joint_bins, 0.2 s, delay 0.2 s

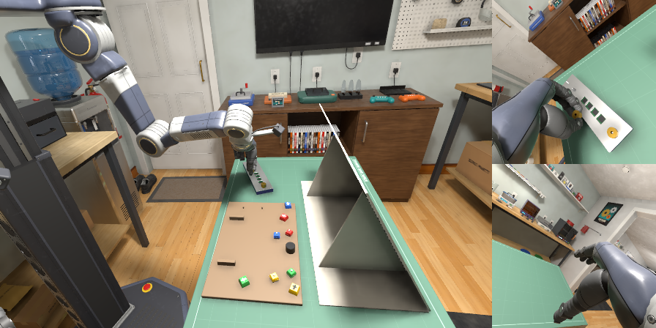R joints 59 96 -135 128 -23 -74 127, 485 -237 250, 64 -4 -77, 76 -6 64, 96, tips 15 -12 123, 21 106 124, 4 106 125, -13 107 122, -28 104 102. L joints 29 23 -27 81 -27 -111 100, 428 384 58, 0 0 -100, 38 -93 0, 7, tips 14 -35 124, 24 -58 125, 6 -57 124, -10 -43 56, -22 -42 51. Torso joints 690. Base. Camera 734 -234 471, -40 77 -49, 90 43 -7

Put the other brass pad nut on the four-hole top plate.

128 128 128 128 128 128 128 255 128 128 128 128 128 128 128 128 128 128 128 128 128 128 128 138 135 141 114 127 129 137 0 128 128 128 128 128 128 128 128 128 128 128 128 128 128 128 128 128 128 128
